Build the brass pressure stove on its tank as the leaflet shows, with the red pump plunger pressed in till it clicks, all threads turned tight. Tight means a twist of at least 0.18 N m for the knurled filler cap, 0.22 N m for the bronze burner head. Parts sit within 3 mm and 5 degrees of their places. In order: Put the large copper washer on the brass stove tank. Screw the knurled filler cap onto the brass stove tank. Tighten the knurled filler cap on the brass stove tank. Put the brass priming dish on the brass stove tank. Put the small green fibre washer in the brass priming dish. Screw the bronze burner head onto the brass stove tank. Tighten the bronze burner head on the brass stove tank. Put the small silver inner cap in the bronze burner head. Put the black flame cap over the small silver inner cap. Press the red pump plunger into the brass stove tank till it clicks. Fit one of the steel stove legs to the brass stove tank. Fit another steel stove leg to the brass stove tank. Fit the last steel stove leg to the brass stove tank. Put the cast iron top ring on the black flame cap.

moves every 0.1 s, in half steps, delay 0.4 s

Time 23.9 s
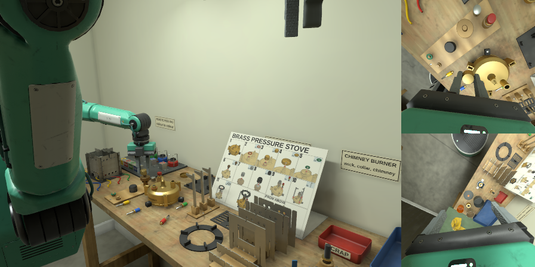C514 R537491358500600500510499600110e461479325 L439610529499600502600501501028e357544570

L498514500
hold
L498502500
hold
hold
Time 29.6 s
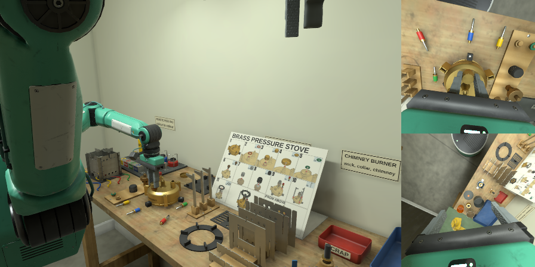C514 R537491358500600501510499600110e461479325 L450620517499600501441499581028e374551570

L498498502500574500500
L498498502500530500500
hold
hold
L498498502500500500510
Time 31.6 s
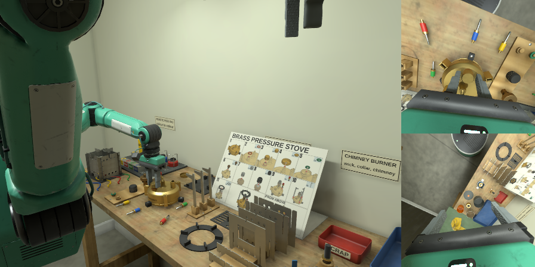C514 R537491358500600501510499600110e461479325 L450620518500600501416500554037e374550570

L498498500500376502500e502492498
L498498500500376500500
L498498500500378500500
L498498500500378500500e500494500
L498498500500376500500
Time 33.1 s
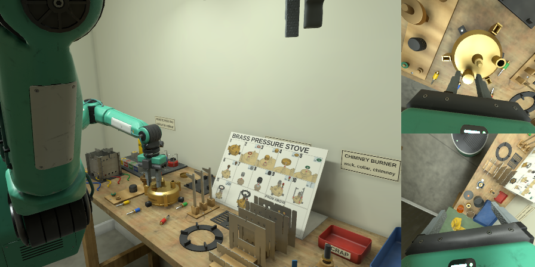C514 R537491358500600501510499600110e461479325 L450620518500600500594500465037e374547569

L498500500500446500500
L498498500500484500482
hold
hold
hold
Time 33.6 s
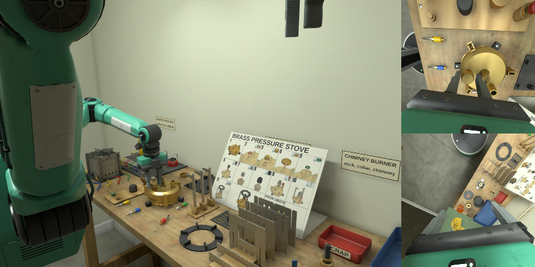C514 R537491358500600501510499600110e461479325 L450620518500600500580499561037e374545569

L498498500500524500500
L498498500500570500500
L498498500500606498500
L498498500500622498500e502506500
L498498500500624498500
L498498500500622498500
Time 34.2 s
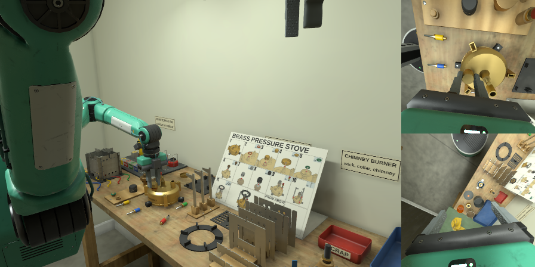C514 R537491358500600501510499600110e461479325 L450620517500600500582500558028e374545569

L498498500500622498500e500502500
L498498500500624498500
L498498500498624498500
L498498502498624498500e498508502
L498498502498624498500
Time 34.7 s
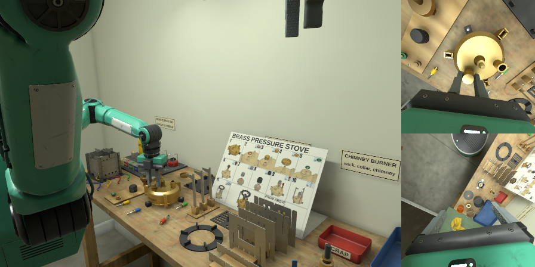C514 R537491358500600501510499600110e461479325 L450620517499600500591501458028e374547569

L498498502498622498500e496502501
L498498502498622498500
L498498502500622500500
L498498502500624500500e500504502
L498498502500624498500
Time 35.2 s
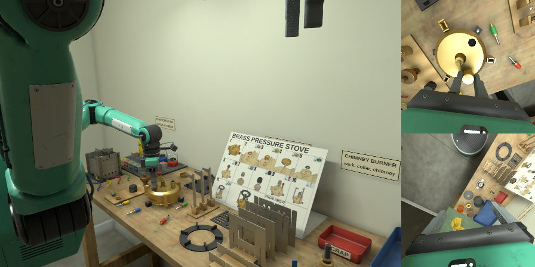C514 R537491358500600501510499600110e461479325 L450620517499600501501501400028e374548569

L498498502500622500500
L498498502500624500500e500506502
L498498502500624498500
L498498502500622498500e500502500
L497498504500624498500
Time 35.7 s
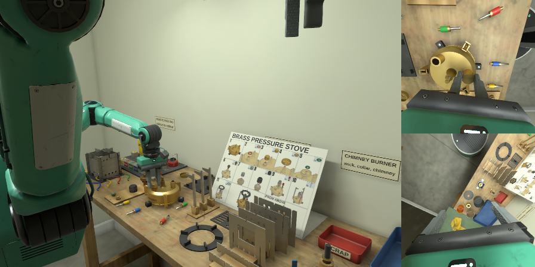C514 R537491358500600501510499600110e461479325 L450620517500600501411500455028e374549570

L498498502500624498500e500502500
L500498502500624498500
L500498502500622498500e500500500
L500498502498624498500
L500498502498624498500
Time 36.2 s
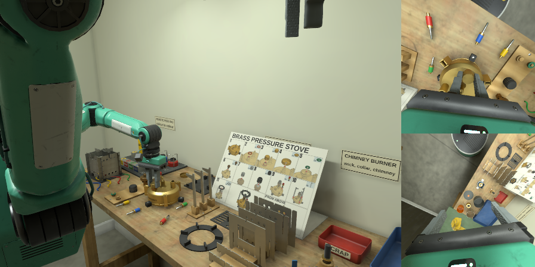C514 R537491358500600501510499600110e461479325 L450620517500600501421499561028e374551570

L500498502500600498500e500502500
L500498502500552500500
L500498502500516500500
hold
hold
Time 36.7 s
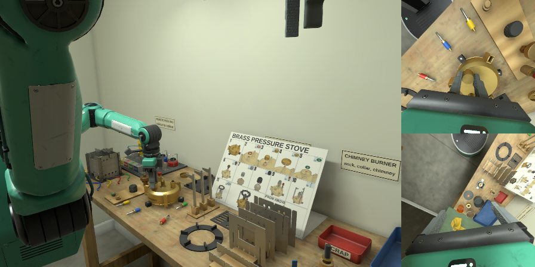C514 R537491358500600501510499600110e461479325 L450620517500600501521500598028e374552570

L500498502500500500510
hold
hold
hold
L496498497500476500500
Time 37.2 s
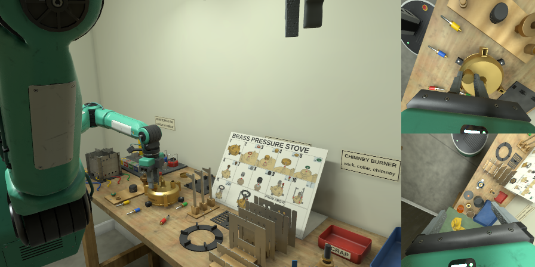C514 R537491358500600501510499600110e461479325 L450620517500600501543500590028e374552570

L496498497500430500500
L496498497500392500500e500496500
L498500500500378500500
L498498500500378500500
L498498500500378500500e500494500
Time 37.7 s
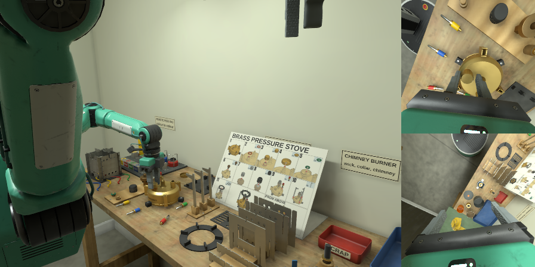C514 R537491358500600501510499600110e461479325 L450620518500600501538500593038e374552570

L498498500500376500500
L498498500500376500500
L498500500500376500500e502498500
L498500500498378500500
L498498500498376500500e500492498
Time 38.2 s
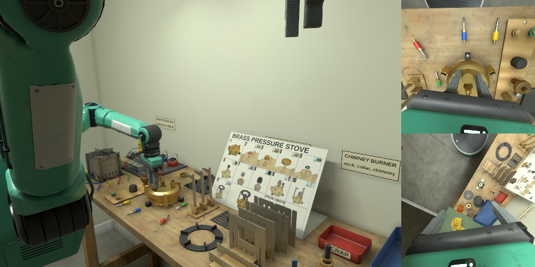C514 R537491358500600501510499600110e461479325 L450620517500600501439499579038e374551570

L496498499500376500500
L498498500500376500500
L498498500500378500500e504498499
L498500500500376502500
L498498498500378500500e504494499
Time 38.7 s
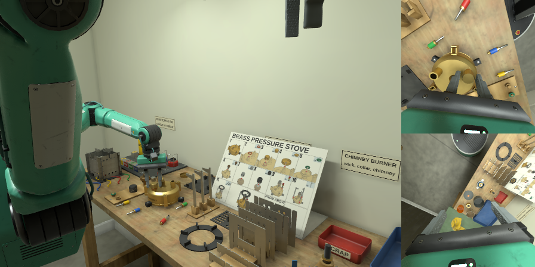C514 R537491358500600501510499600110e461479325 L450620517500600500402500479038e374550570

L498500500500376500500
L498498500500376500500e502494498
L498498500500376500500
L498498500500378500500e502494498
L498498500500378500500
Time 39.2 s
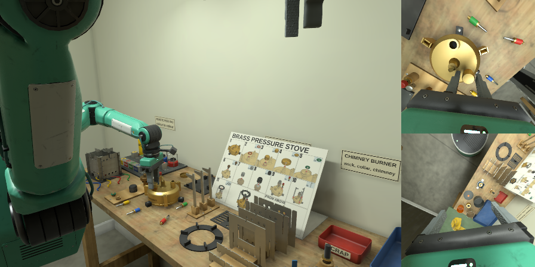C514 R537491358500600501510499600110e461479324 L450620517500600500477500403038e374549570

L498498500500378502500e502490498
L498498500500378502500
L498498500500378500500
L498498500500376500500
L498500500500376500500e502492498
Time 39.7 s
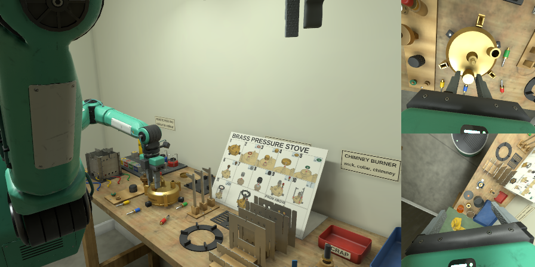C514 R537491358500600501510499600110e461479325 L450620517500600501578500437038e374547569

L498500500500398500500
L498498500500446500500
L496498499500484500482
hold
hold
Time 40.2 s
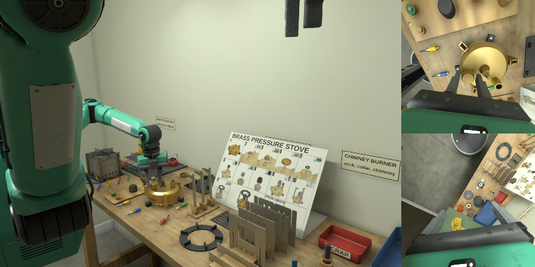C514 R537491358500600501510499600110e461479325 L450620517500600500591500542038e374546569

hold
L498498500500522500500
L498500500500570500500
L498500500500608500500e504506501
L498500500500622500500
